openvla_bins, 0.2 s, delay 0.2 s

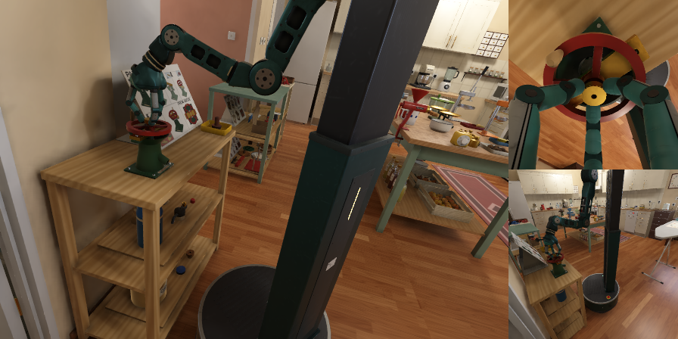R -319 -154 821, -16 89 43, 98 9 18, 26, tips 0 -20 152, 19 11 152, -18 11 152. Base. Camera 438, 15 -89 -43

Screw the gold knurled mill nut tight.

128 128 128 140 60 95 62 128 126 128 129 128 128 127 129 128 128 128 128
